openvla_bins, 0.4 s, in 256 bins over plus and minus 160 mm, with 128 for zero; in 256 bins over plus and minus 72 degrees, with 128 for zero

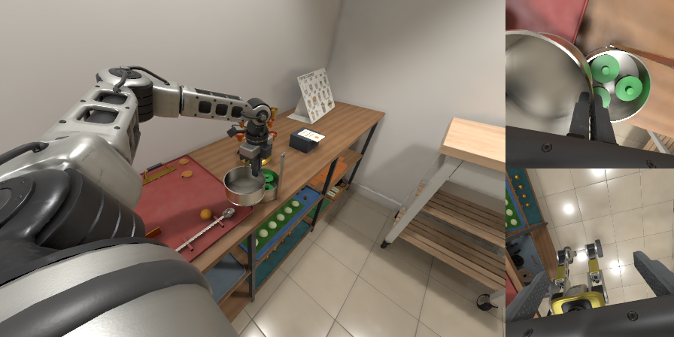R 348 27 62, 0 79 62, 71 43 -56, 110. L 13 11 623, 0 78 62, 61 -49 62, 4. Base. Head 45 38. Camera 1313, 0 -79 -62

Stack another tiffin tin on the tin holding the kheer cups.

128 128 128 128 128 128 255 130 128 128 128 126 127 1 128 128 128 128 128
